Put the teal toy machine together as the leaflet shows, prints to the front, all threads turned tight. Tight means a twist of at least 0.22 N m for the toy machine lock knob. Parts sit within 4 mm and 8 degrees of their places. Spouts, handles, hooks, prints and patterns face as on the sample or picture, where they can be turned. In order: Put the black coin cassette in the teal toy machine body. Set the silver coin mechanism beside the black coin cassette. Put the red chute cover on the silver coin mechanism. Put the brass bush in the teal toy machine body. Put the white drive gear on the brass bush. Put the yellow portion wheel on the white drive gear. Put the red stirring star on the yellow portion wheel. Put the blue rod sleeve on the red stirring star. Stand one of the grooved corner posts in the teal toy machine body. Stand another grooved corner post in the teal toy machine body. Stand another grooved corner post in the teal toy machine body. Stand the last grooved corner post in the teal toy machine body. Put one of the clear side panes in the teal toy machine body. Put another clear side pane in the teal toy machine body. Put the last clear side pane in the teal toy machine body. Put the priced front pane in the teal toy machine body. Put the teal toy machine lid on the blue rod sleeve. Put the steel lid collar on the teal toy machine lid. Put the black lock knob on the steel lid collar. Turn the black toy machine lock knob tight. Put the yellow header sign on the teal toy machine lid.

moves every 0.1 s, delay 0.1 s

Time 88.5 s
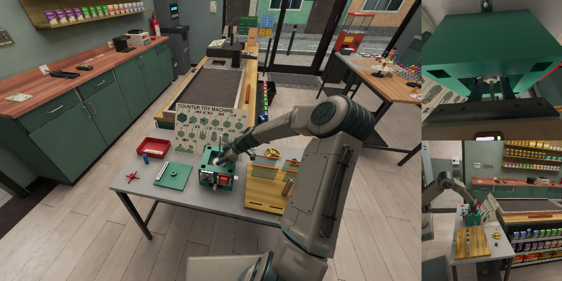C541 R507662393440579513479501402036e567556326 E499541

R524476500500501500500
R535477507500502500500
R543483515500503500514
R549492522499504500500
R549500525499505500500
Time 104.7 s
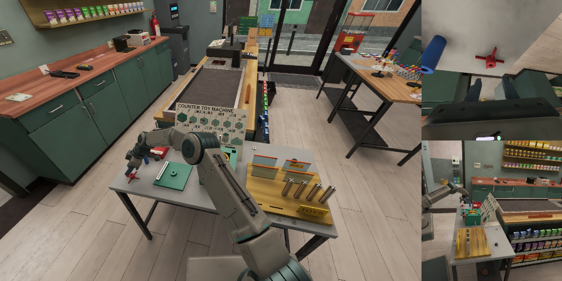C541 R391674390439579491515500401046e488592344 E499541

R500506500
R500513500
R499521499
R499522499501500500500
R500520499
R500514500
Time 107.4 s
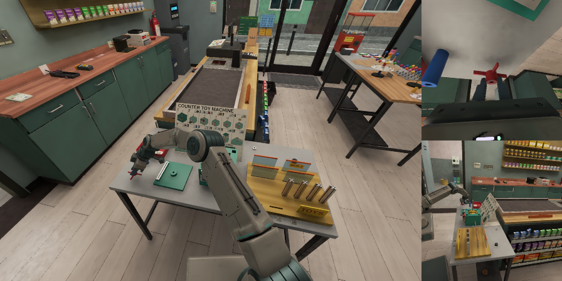C541 R397677390439579492515501401023e492592346 E499541

R546463502499499499500
R548464502e535461494
R548465502
R548465501500500499500
R548465502
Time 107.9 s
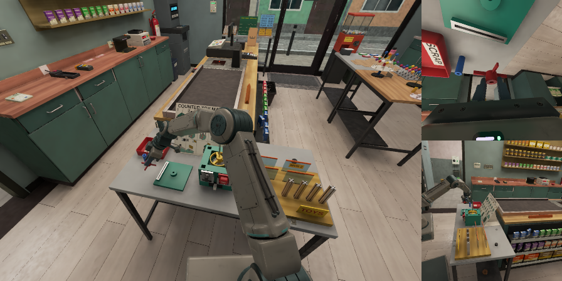C541 R420659391440580491515501401023e510572344 E499541

R547465502
R547465502
R547465502
R547465502
R548466502500500499500
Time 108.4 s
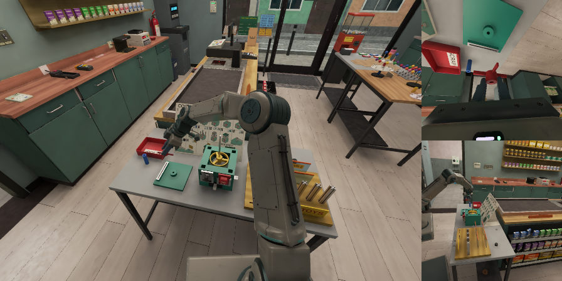C541 R444641391441580492515501401023e528557336 E499541

R548467502
R549467502
R550469502
R551471502
R551472502499499501500
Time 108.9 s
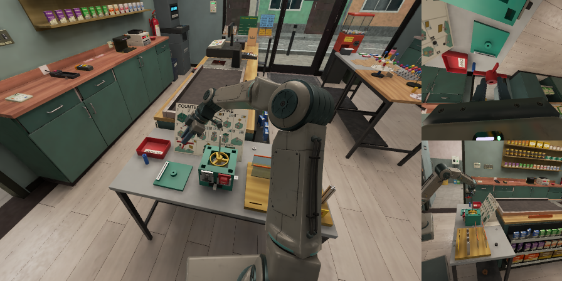C541 R469625392441581492514501401023e541546325 E499541

R552473503
R553475503
R552478502
R547485502500500501500
R540494502
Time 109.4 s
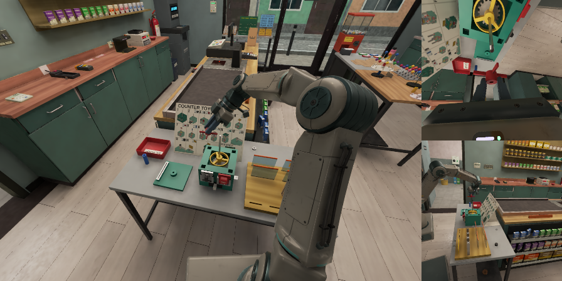C541 R496612392441580491515500401023e551542317 E499541

R528503502
R517508501
R507509500
R502506500
R500503500
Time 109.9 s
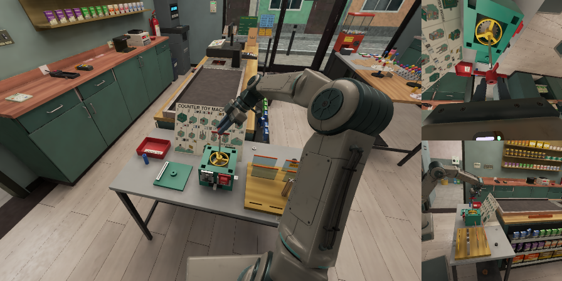C541 R506614393440579491515500401023e557542315 E499541

hold
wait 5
R500501500
R500503500
R500506500
R500506500
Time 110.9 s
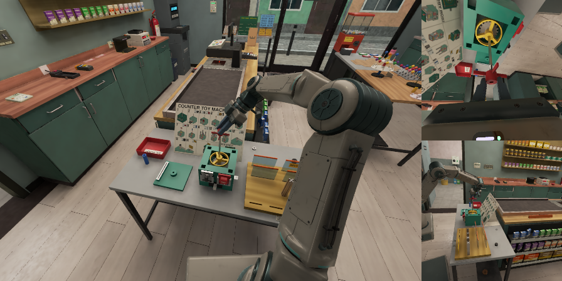C541 R506615393440580491515500401023e557542315 E499541

R500506500
R500506500
R500506500
R500506500
R500506500
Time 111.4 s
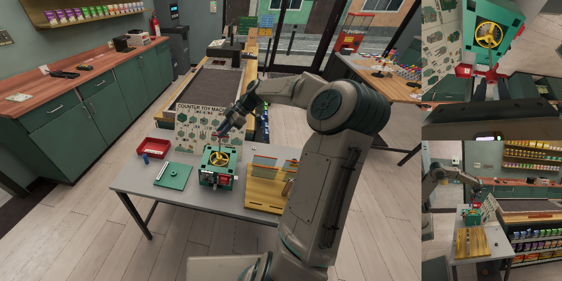C541 R506618393440580491515500401023e557543316 E499541

R500506500
R500506500
R500504499
hold
hold
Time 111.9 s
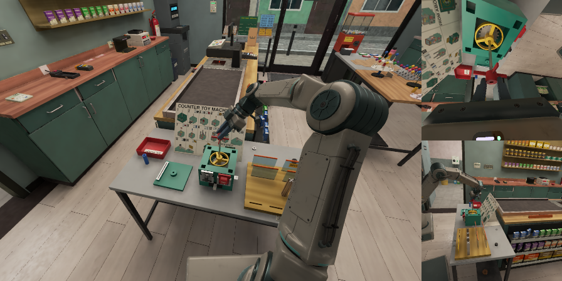C541 R506621393440580491515500401023e558544317 E499541

hold
R500507500
R500515500
R500525500
R500532500
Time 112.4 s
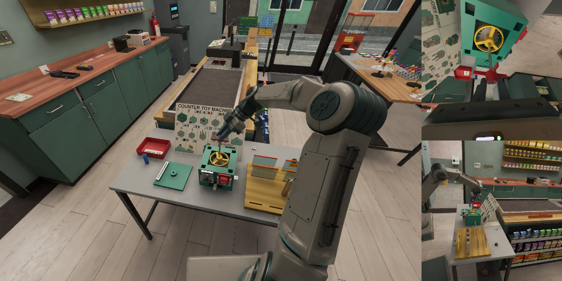C541 R506625393440580491515501401023e558545318 E499541

R500536500
R500537500
R501537500e503513514
R501535500
R500528500
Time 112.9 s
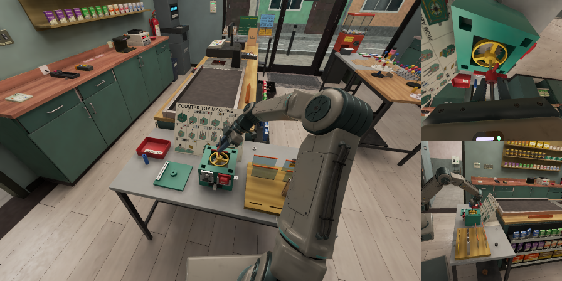C541 R506643393440579491515500401023e561551324 E499541

R500519500
R500511500
R500505500
R500502500
hold
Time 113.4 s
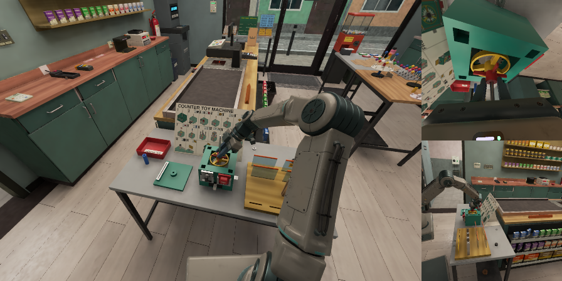C541 R506651393440579491515501401023e562555328 E499541

hold
R500501500500500500513
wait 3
R500499500
hold
hold
